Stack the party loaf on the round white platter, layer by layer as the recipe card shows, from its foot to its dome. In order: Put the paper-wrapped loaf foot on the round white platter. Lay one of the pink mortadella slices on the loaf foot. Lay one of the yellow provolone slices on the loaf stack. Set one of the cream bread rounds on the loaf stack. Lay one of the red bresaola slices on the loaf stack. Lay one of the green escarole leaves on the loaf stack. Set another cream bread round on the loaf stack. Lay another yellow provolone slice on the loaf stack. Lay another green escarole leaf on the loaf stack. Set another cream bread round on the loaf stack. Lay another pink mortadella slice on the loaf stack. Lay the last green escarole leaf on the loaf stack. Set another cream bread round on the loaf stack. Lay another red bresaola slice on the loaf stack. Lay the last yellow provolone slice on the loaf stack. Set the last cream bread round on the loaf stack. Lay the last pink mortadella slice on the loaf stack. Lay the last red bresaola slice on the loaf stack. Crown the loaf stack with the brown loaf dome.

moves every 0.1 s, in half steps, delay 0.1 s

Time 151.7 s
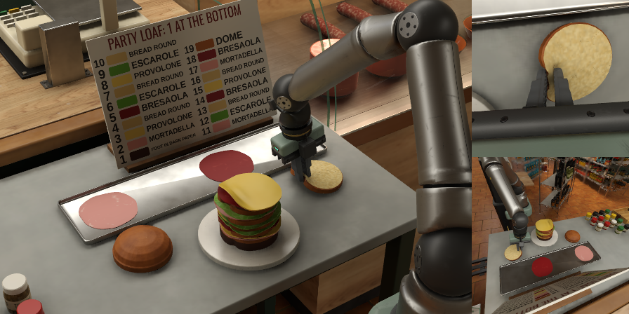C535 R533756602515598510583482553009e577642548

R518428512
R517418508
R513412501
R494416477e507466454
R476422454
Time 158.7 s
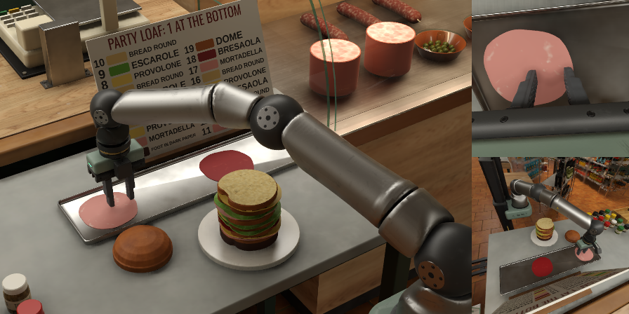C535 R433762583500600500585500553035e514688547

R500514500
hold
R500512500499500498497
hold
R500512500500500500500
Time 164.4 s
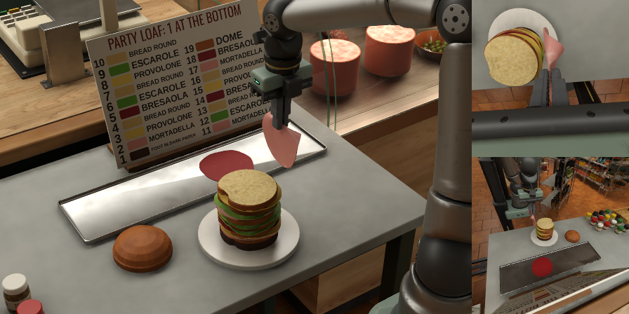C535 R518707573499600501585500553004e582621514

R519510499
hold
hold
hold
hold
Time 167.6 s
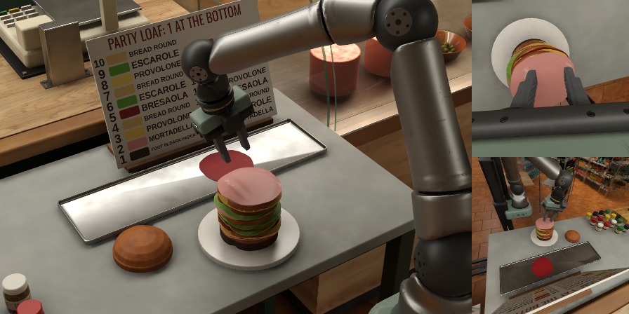C535 R496720573522597514582474551036e563634535

R500544599493500512500e508544562
R500554597493500512500e506550563
R501560591495500513500e505554562
R502564588495500513500e504560560
R499566588493500512500
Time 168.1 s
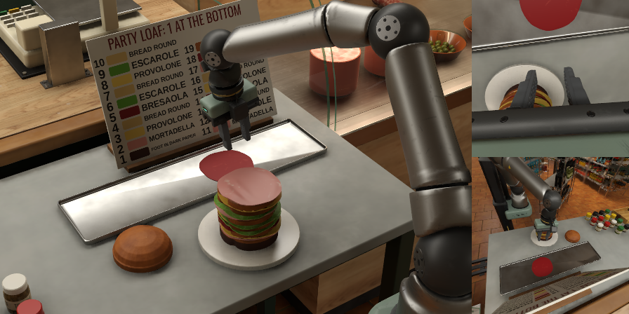C535 R496733597512599507584486553036e564645550

R499566585493500512500
R500564582493500512500
R500558575495500511500
R500548560497500509500
R499532542497500507500
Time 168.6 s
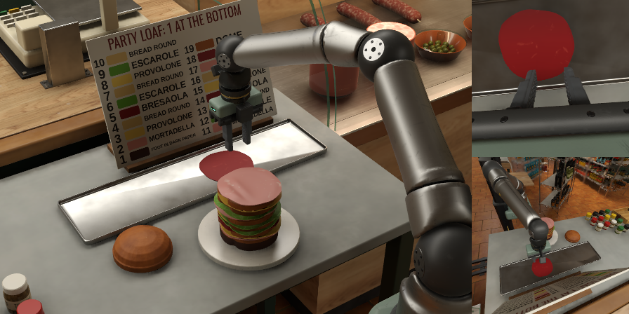C535 R496750619502600500585498553036e563664564

R500516522
Re506510506
hold
hold
R498518501
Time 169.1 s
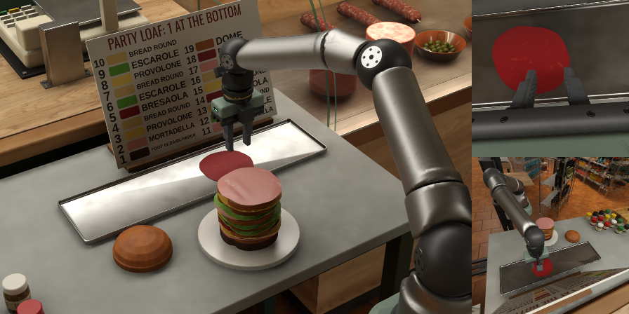C535 R496753623500600500585500553036e563671568

R498536501
R500542500
R500536500
R500530500
R500522500
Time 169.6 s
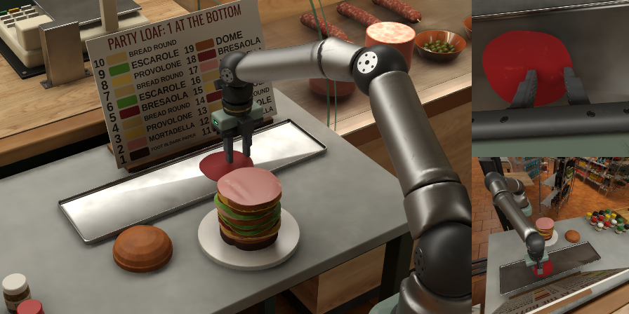C535 R496762624500600500585500553036e562674569

R500512500
hold
R500508500500500500497
hold
hold
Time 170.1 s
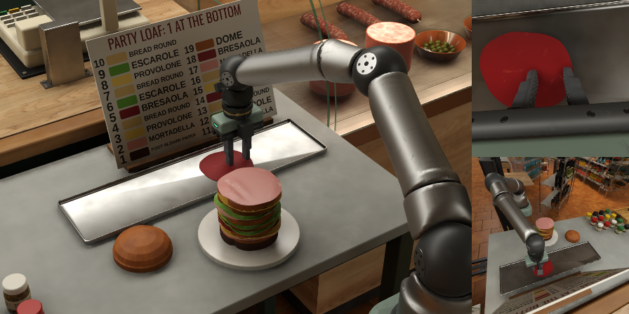C535 R496763624500600500585500553033e561675569

hold
R500508500500500500493
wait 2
R502506499
R502504499
hold
R500502500500500500490
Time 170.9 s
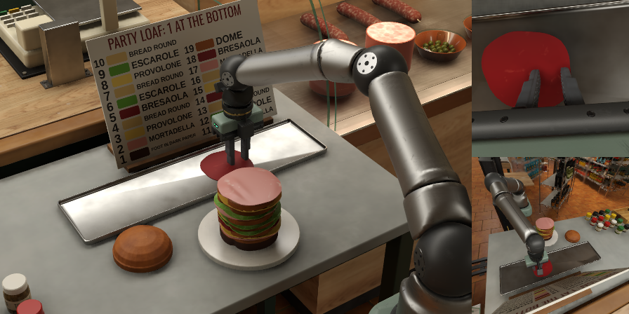C535 R496763624500600500585500553027e562675569

R500502500500500500490
R500504500500500500490
hold
R502502499
R502500499
R500498500
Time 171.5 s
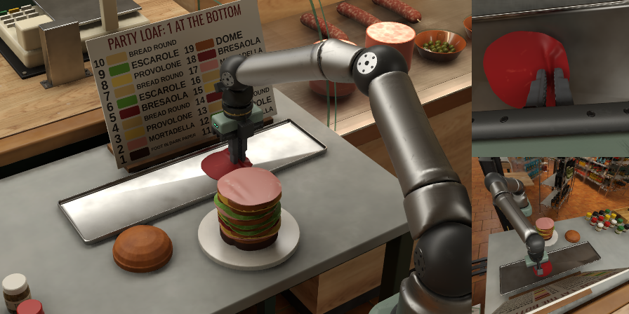C535 R496763624500600501585500553010e562674569

R500496500
R500496500500500500495
R500496500500500500495
hold
R500498500
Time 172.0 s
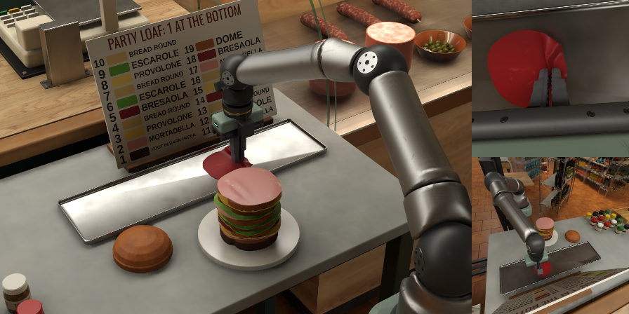C535 R496762624500600500585500553004e562674569

hold
hold
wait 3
R500486500
R497468499
R491450494e500482493
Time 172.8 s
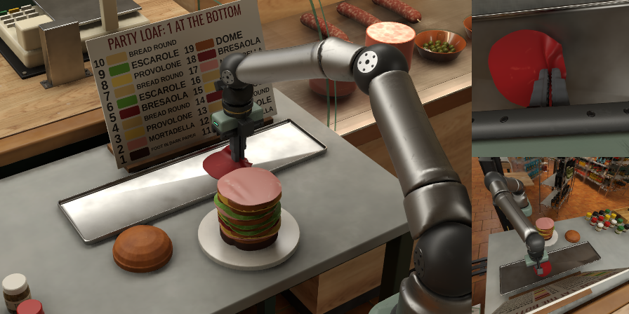C535 R496760624500600500585500553004e562672568

R486436490e498478489
R486420490e494470485
R490412485e497462481
R506416467e516446474
R525428447
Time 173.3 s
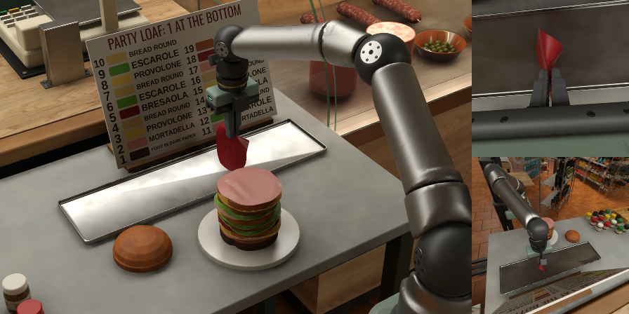C535 R493742621500600501585500553004e562665565

R540442434
R547454427
R549458423e556434448
R548458421e554438444
R549458423497500499500
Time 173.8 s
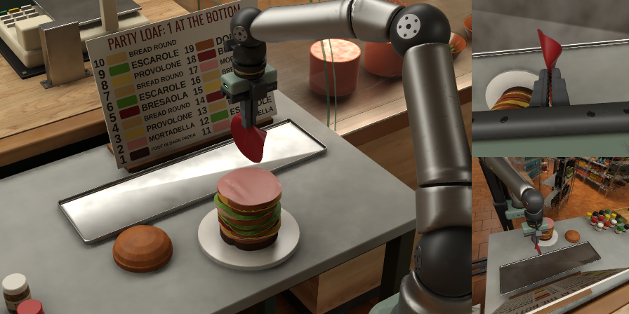C535 R504725601500600501585500553004e578642548

R549458423
R549460426
R547462430e533450420
R540468437e526460427
R533472449e516468431
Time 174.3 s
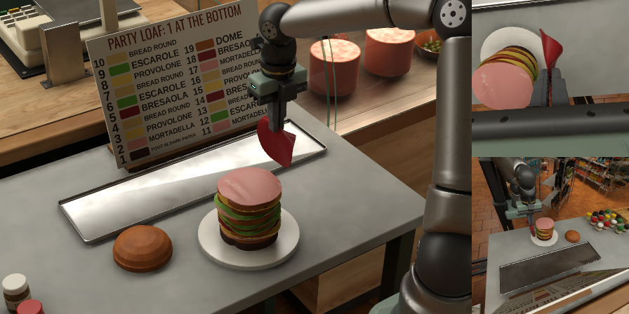C535 R518713581500600501585500553004e587627526

R526478460e507474442
R519484470e503482457
R510492483e502492477
hold
hold
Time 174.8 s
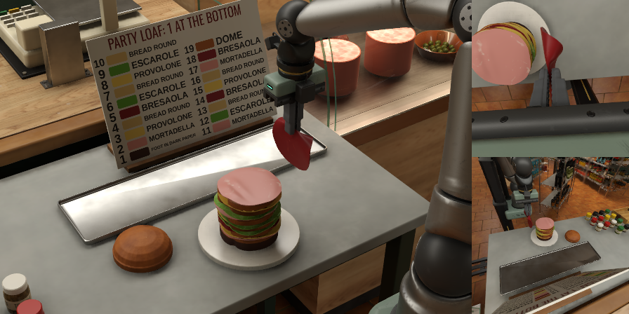C535 R523709572500600500585500553004e589622516

hold
hold
hold
R497502499501500497500
R487508492506500491500
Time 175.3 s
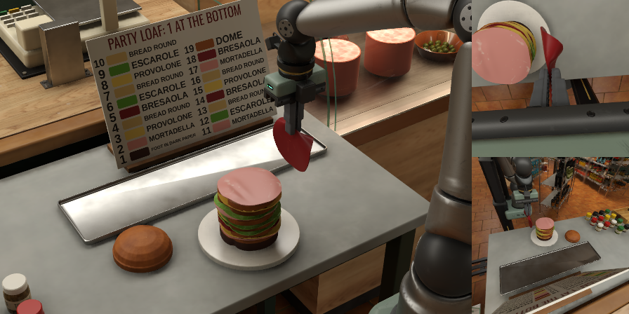C535 R523709572500600500585500553004e589622516

R473514485512500482500
R463518477516500477500
R459520475516500474500
R457522471516500474500
R454524471514500478500e446520539
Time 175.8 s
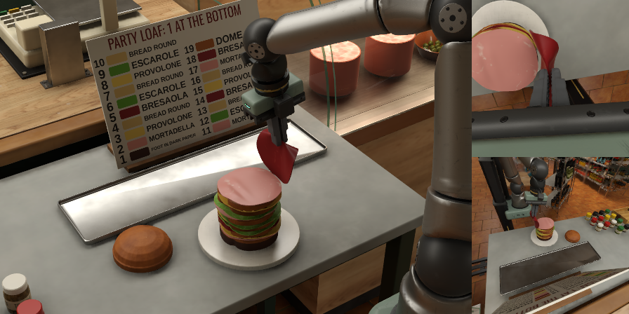C535 R516713568517598511583480552004e579623519

R454526471509500484500e452522540
R454532471504500492500e457522534
R458534473e463520527
R465532477e471518522
R474526484e478514517
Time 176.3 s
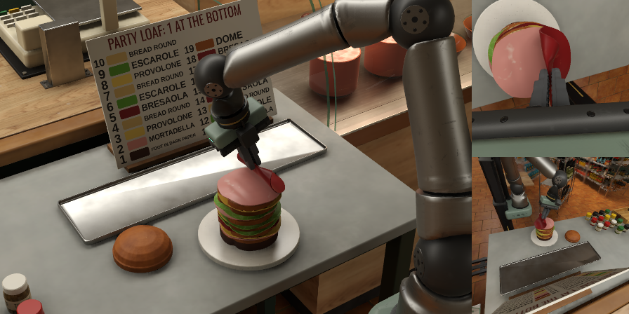C535 R502722559529594518580466550004e564630530

R482520488500500500532e483510511
R487508492e489506505
R488500493e494504502
Re497502502
hold
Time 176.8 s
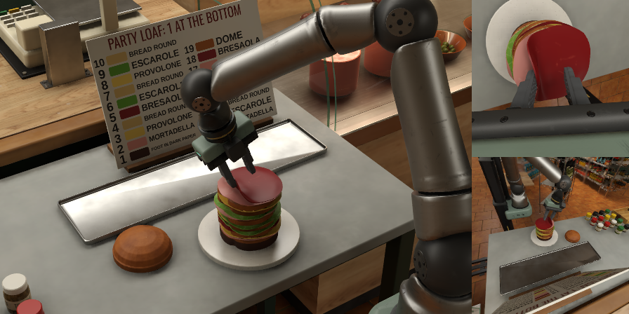C535 R498725556529594518580466550036e561632532

hold
hold
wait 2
R489478495
R473458489499500503540
R446464484497500507540
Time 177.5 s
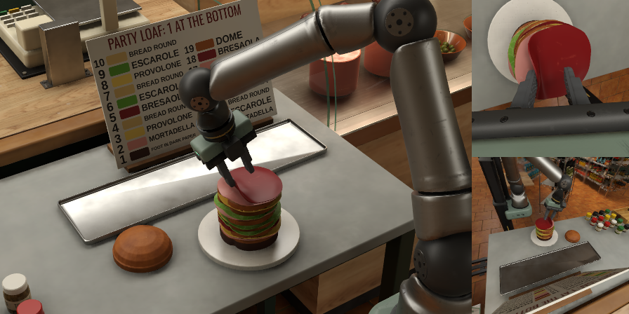C535 R496722556529594518580466550036e561631530

R421482483494500509540e462524523
R407502483491500511536e453536534
R404518483491500516500e448540533
R409538484491500516500e448544530
R418554486490500517500e452546530
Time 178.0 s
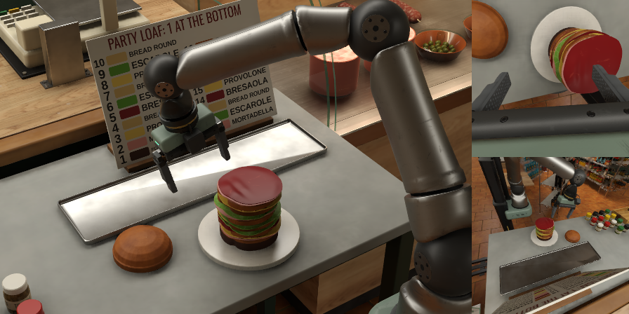C535 R473721551518598511583479552110e548641538

R423566487490500517500e457548529
R431572487491500516500e459550528
R440572490493500514500
R448566491493500514500
R461552492493500512500
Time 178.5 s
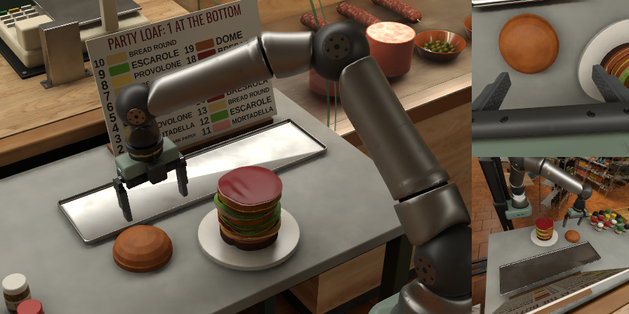C535 R455738548506600503585493553110e538652544

R473538496496500508500
R486518497
R494506499
hold
hold
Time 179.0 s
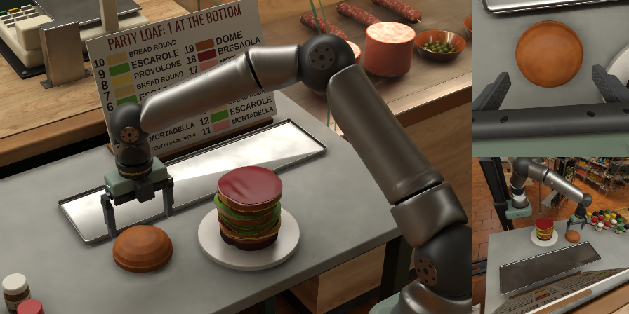C535 R448746546500600500585500553110e534657546

R497522502
R495542503e489524512
R495550503e489528512
R498546501e490522509
R499540498e490518507
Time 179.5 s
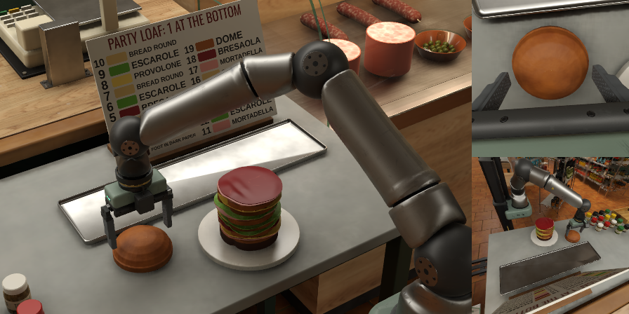C535 R448755547500600500585500553110e532661548

R500534500
R500520500
hold
hold
R501502502500500500490
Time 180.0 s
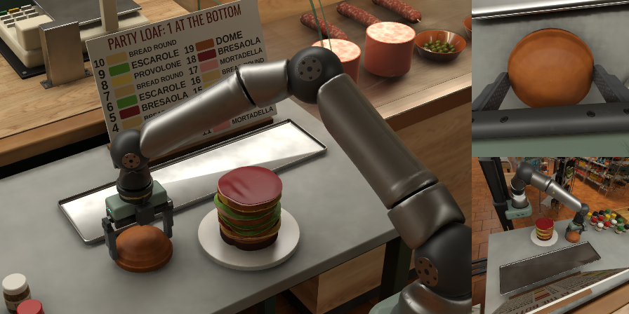C535 R447761547500600500585500553110e530664549

R501502502500500500490
hold
R500502500500500500497
hold
hold
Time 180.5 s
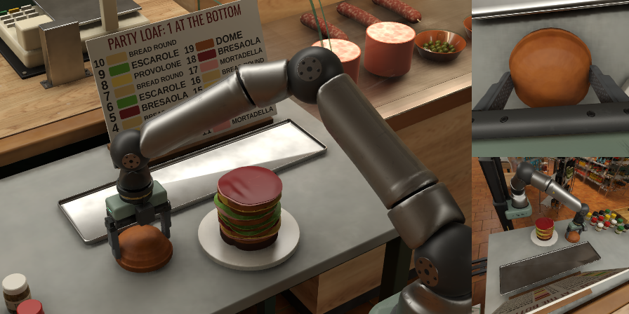C535 R448761547501600500585499553099e530664548

R500502500498500501490
R500502500498500501490
R500502500500500500497
hold
hold
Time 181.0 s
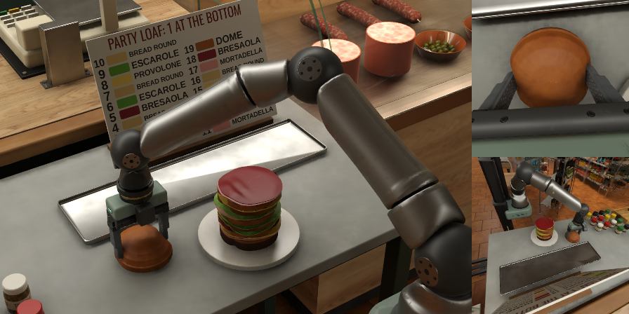C535 R448761547500600500585500553089e530664549

hold
R500484500
R501466502
R504450502
R511438502e525470495
R522428504e535462495
